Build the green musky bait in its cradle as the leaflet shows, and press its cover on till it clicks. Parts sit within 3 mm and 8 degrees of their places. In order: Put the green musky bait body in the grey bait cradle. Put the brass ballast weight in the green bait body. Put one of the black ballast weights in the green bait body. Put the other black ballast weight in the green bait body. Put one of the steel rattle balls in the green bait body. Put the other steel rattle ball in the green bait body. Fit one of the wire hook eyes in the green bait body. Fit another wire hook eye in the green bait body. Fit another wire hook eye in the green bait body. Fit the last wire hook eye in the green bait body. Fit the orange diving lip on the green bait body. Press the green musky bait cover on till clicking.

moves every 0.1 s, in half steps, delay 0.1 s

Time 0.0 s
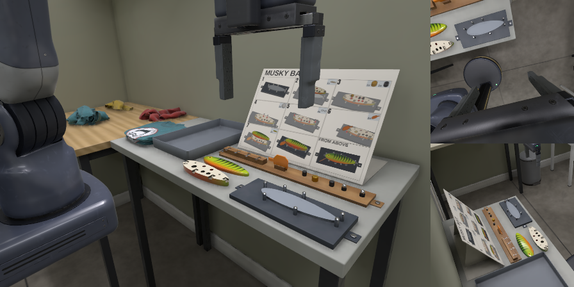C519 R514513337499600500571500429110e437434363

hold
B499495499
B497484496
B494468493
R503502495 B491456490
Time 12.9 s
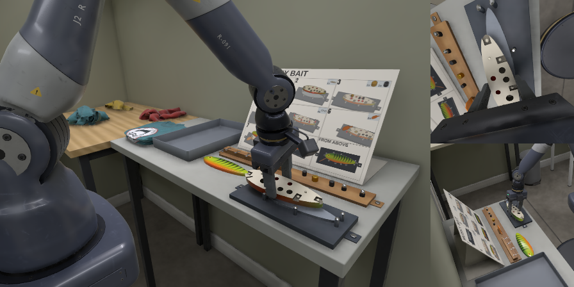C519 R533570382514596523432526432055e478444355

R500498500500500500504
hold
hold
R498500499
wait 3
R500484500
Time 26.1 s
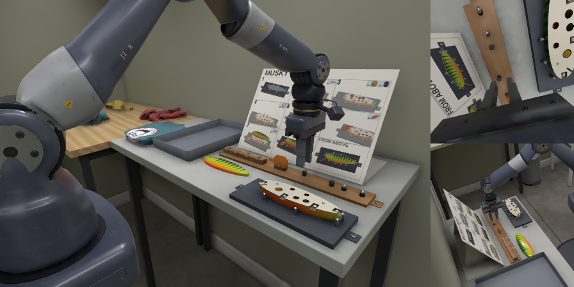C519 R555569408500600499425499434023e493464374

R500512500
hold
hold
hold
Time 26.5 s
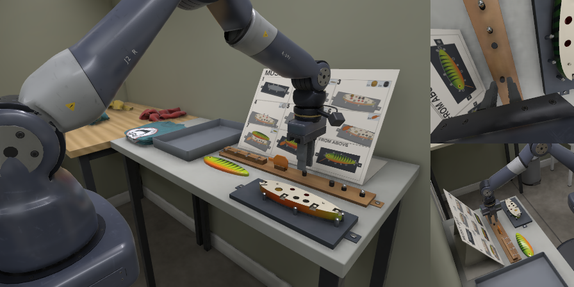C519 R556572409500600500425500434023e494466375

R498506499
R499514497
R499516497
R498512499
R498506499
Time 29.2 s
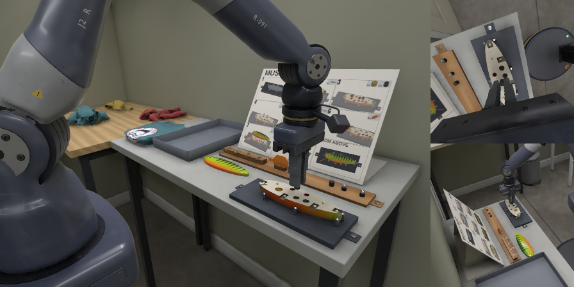C519 R539564372500600501425500434011e481446355

R498516496
R498510499
hold
hold
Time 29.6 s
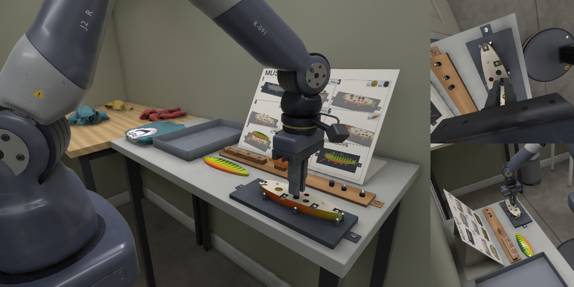C519 R539567370500600500425500434011e482447354

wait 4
R500500500
R499502502
R499504502
R498506499
R498508499
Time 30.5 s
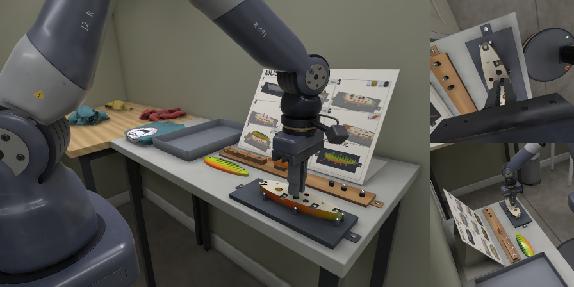C519 R539568371500600500425500434011e482447355

R498508499
R500508500
R500506500
R500504500
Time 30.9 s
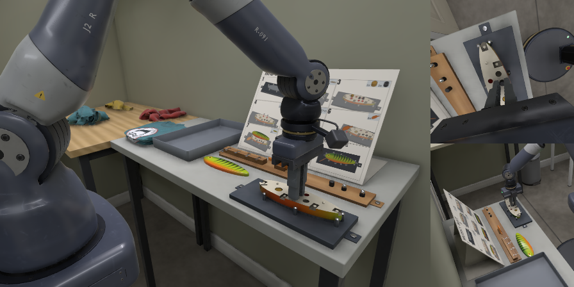C519 R539570371500600500425500434011e484448355

R498502499
hold
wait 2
R498500499500500500512
hold
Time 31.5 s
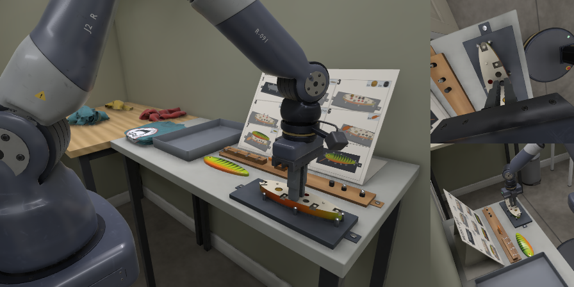C519 R539570371500600500425500434011e484448355

hold
R500498500
R500492500
R498482499
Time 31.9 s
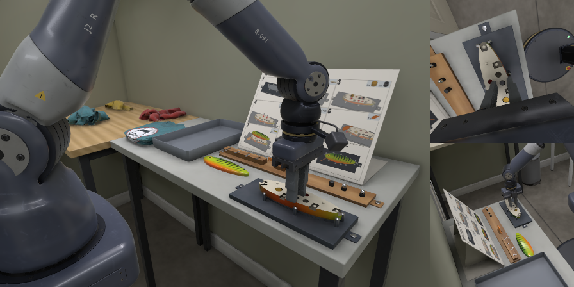C519 R539570371500600500425500434023e484448355

R507476504
R522478517
R543484533
R560490547
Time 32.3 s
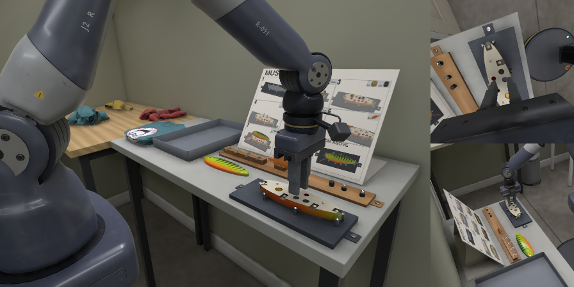C519 R541567372500600500425500434023e483448355

R570496554
R574500559
R570506557
R563512549
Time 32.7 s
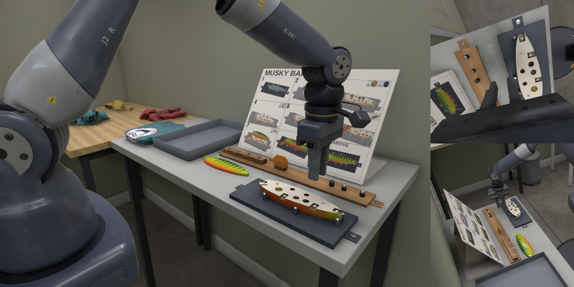C519 R555565384500600500425500434023e491456361

R551518539
R534524525
R517524514
R504518505
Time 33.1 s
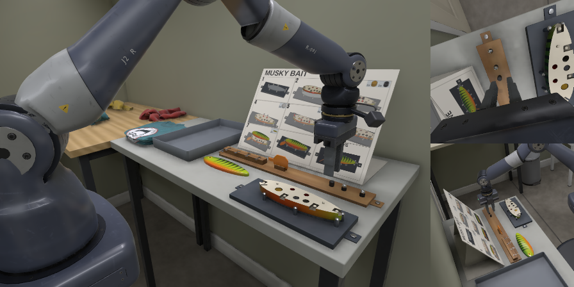C519 R567570392500600500425499434023e499467366

R500508500
hold
hold
hold
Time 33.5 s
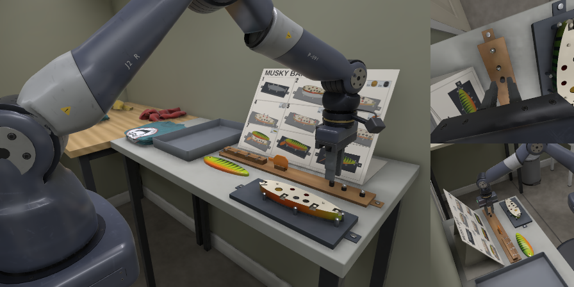C519 R568572393500600500425500434023e500469367

R498508499
R498516499
R498516499
R498512499
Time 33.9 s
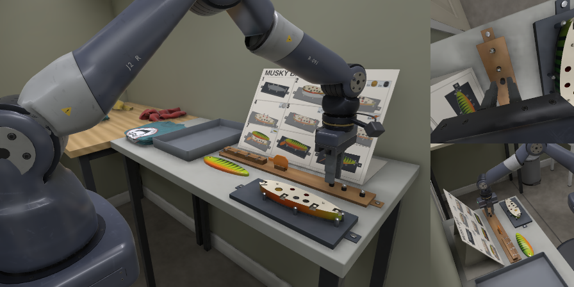C519 R568575393500600500425500434023e501470367

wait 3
R498498499
hold
R497498498
hold
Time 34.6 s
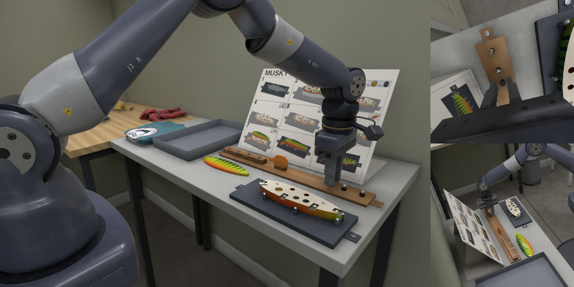C519 R568576393500600500425500434023e502470367

hold
hold
R498498499500500500486
hold
hold
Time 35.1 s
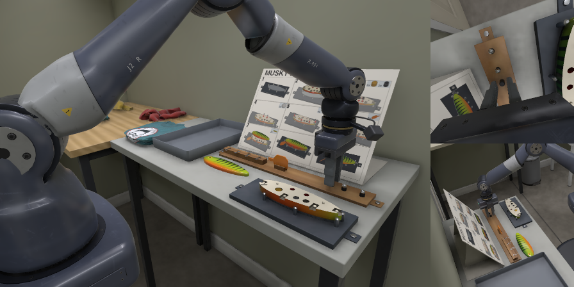C519 R567576393500600500425500434018e501470367

hold
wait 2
R498486499
R497474498
R487462487
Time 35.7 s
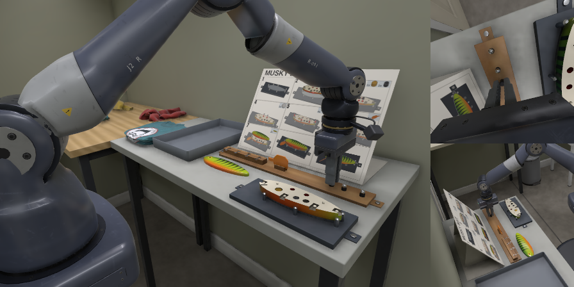C519 R567575393500600500425500434011e501470367

R471458471
R453458452
R438466435
R431476427
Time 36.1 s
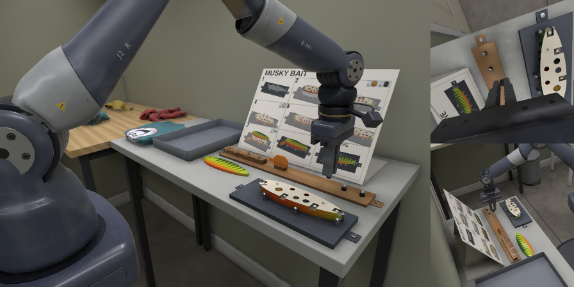C519 R562567387500600500425500434011e495461363

R429486426500500500500
R436494433
R448500444
R465508462
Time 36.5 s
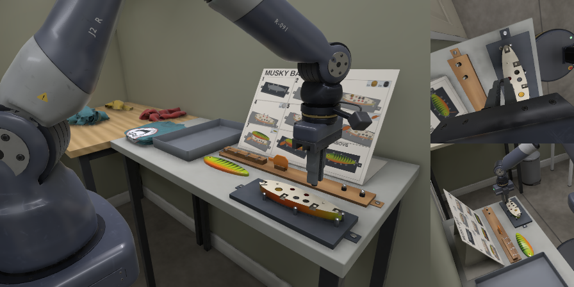C519 R547564372500600500425501434011e485449355

R480514479
R491516492
R498514496
R498508499
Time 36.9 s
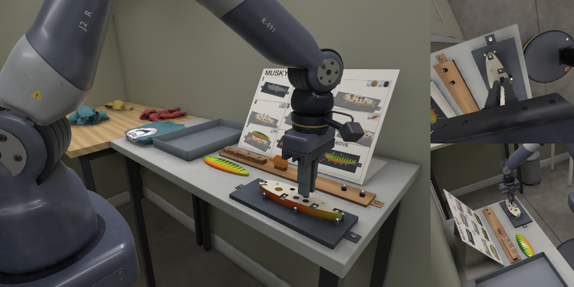C519 R542566367500600500425500434011e484448353

hold
hold
R500500500
hold
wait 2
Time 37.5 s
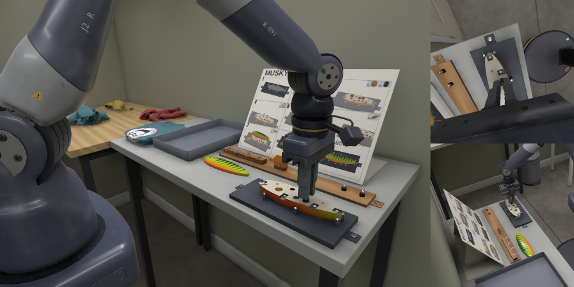C519 R542567367500600500425500434011e484448353

R498500499
R498502499
R500506500
R500508500
R500510500
R498510499
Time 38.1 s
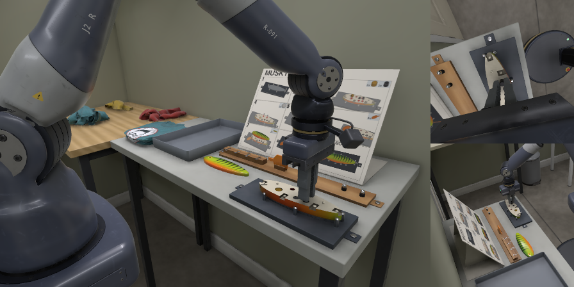C519 R542569367500600500425500434011e485449353

R498508499
hold
hold
hold
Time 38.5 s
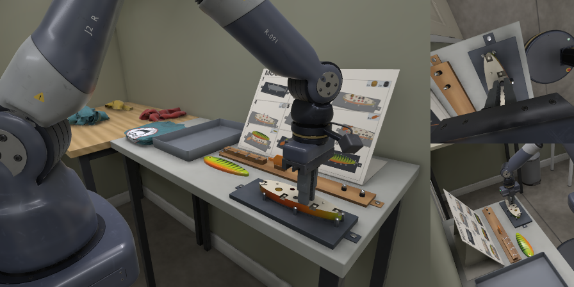C519 R542571367500600500425500434011e486450353

R498498499500500500510
hold
hold
hold
R500494500
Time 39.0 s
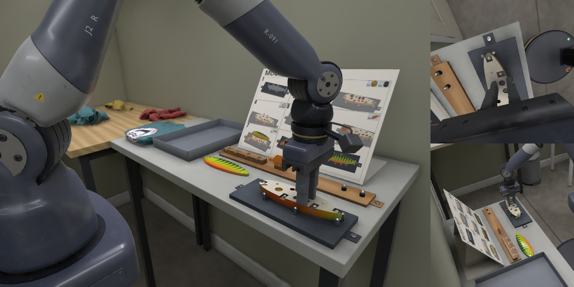C519 R542570367500600500425500434021e486450353

R500482500
R508476506
R523478516
R542484531
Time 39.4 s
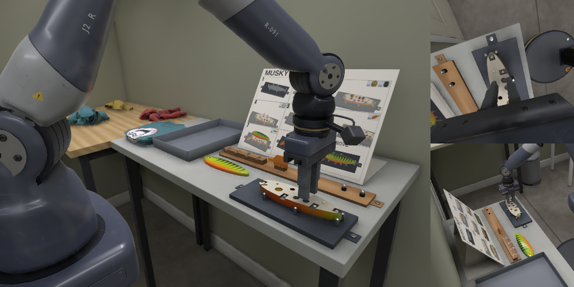C519 R544567368500600500425500434021e485449353

R562488544
R572494550
R577500554
R574506552
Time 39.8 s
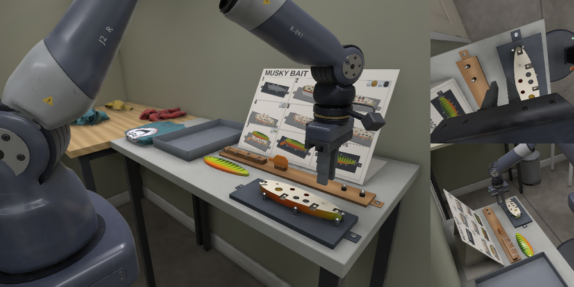C519 R558565377500600500425500434021e491455357

R565512546
R550518536
R532522524
R518522512
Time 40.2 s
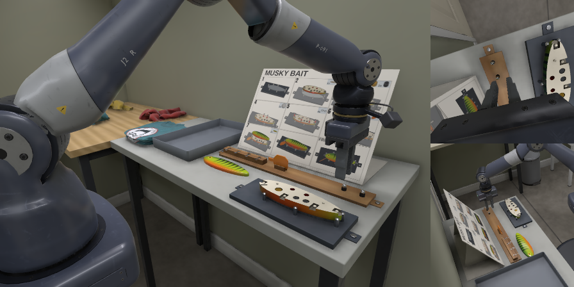C519 R571569387500600500425500434021e500467363

R506516502
R500510500
R498502499
hold
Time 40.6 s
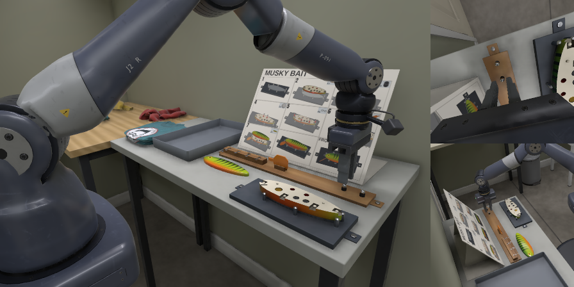C519 R572572388500600500425500434021e503470364

hold
R499508497
R499518497
R498520499
R498514499
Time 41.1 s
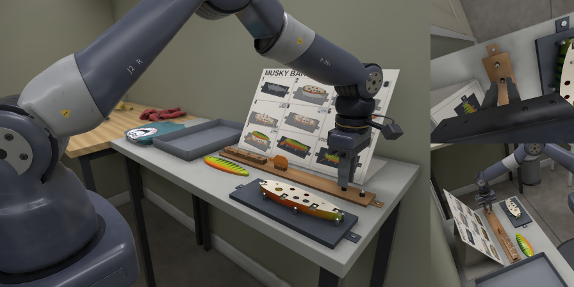C519 R573575387500600500425500434021e503472364

hold
hold
R498498499
hold
R498498499501500498487
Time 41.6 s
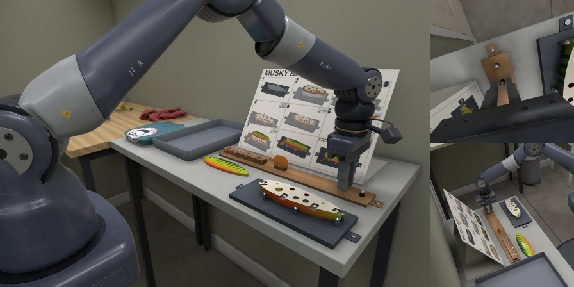C519 R573576387500600500425500434021e504473364

hold
R498498499500500500500
hold
hold
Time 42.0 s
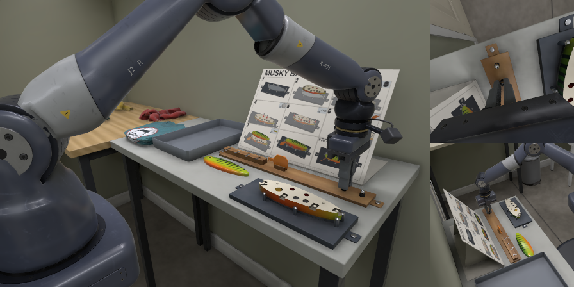C519 R573576387500600500425500434009e504472364

hold
R498488499
R494474498
R482462495
R463460490
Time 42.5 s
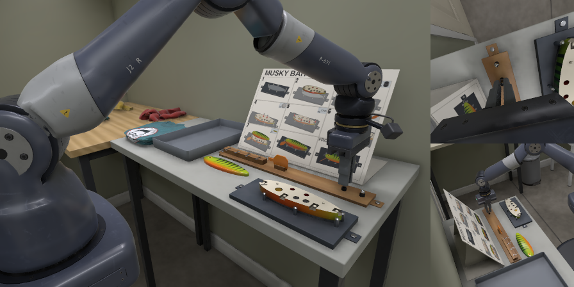C519 R572573387500600500425500434009e503471364

R439462483
R416470478
R404480474
R406488476
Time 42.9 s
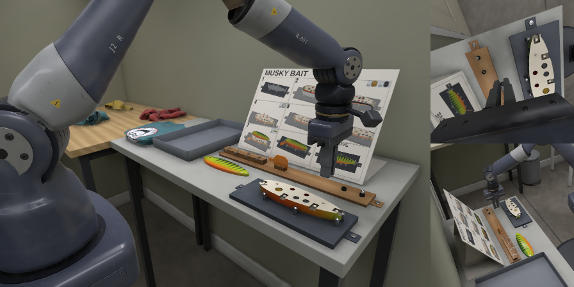C519 R558566384501600500425501434009e494459361

R415496477
R433502482
R456510487
R476516493
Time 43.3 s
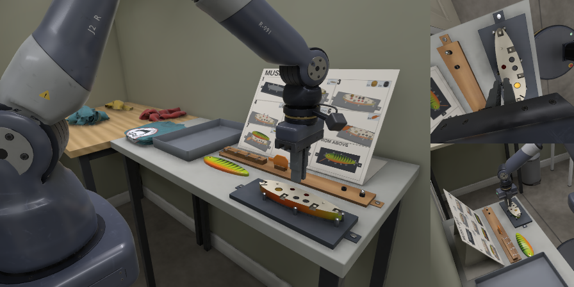C519 R541565379501600500425501434009e483449358

R489518498
R497514501
R500506500
hold
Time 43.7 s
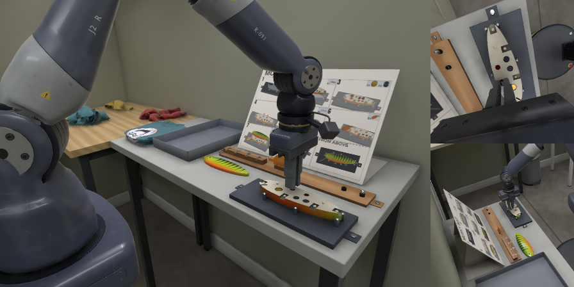C519 R539569379500600500425500434009e483449359

hold
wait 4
R498502499
R501504498
R501504498
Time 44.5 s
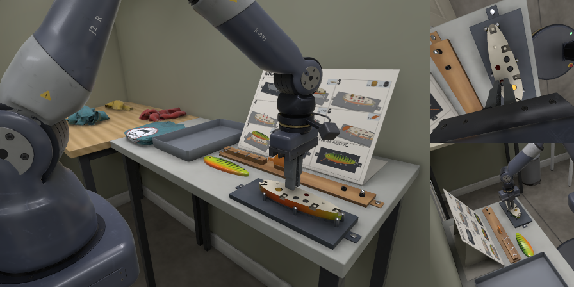C519 R539569379500600500425500434009e484449359

R498506499
R498506499
hold
hold
